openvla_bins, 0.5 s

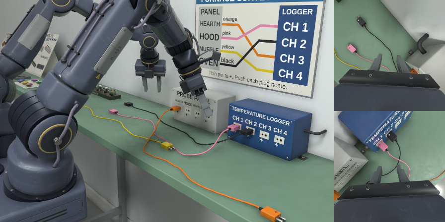R 124 -3 1003, 41 88 25, -1 28 -96, 42. L -56 -89 1294, 4 76 64, 99 4 -12, 42. Base. Camera 406, 0 -96 -29

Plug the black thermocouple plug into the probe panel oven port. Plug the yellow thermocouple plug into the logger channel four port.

83 137 134 128 194 148 97 91 125 180 129 59 107 96 128 128 128
